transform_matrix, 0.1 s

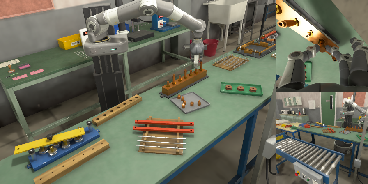R 109 662 120, -4 2 -100, -94 33 4, 13, tips 0 -18 174, 30 95 176, 0 18 178, -30 95 176. Base. Camera 1590 192 801, -87 2 -50, 7 99 -9
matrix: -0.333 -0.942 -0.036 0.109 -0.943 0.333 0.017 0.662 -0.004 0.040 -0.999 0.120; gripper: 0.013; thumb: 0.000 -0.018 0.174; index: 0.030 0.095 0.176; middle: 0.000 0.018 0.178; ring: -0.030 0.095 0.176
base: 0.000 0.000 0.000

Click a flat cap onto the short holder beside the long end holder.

matrix: -0.333 -0.942 -0.037 0.109 -0.943 0.333 0.016 0.663 -0.003 0.040 -0.999 0.124; gripper: 0.000; thumb: 0.000 0.005 0.164; middle: 0.000 -0.021 0.157; ring: -0.030 0.095 0.177
base: 0.000 0.000 0.001
